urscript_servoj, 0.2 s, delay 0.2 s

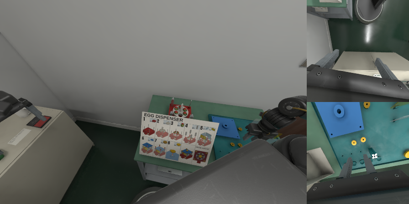R joints 92 109 -118 107 -65 -8 -61, 181 -648 159, 0 0 -100, -55 -83 0, 34. L joints 139 39 -122 124 -70 31 -145, 430 280 461, 0 0 -100, -71 71 0, 110. Torso joints 917. Base. Camera 124 -30 773, 63 -26 -73, -38 -93 0
servoj([1.6089, 1.9079, -2.0580, 1.8647, -1.1393, -0.1412, -1.0565]) # right
rq_move(177) # right
servoj([2.4278, 0.6737, -2.1380, 2.1648, -1.2246, 0.5439, -2.5300]) # left
rq_move(0) # left
set_torso([0.917])
set_base([0.000, 0.000, 0.0000])

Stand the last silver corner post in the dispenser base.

servoj([1.6206, 2.0016, -2.2027, 1.7308, -0.9921, -0.1136, -1.2812]) # right
servoj([2.4237, 0.6723, -2.1397, 2.1618, -1.2236, 0.5405, -2.5322]) # left
set_torso([0.918])
set_base([0.000, 0.000, 0.0001])
